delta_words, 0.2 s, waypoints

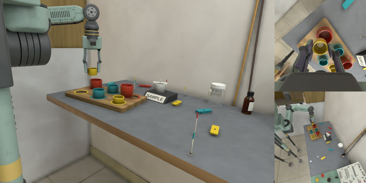R -205 153 899, 0 100 1, 96 0 28, 44. Base. Camera 273, 2 27 96, 100 -6 0

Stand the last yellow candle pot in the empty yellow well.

R left 26 down 15 near 42 tipnear 1 close 7 B500500500
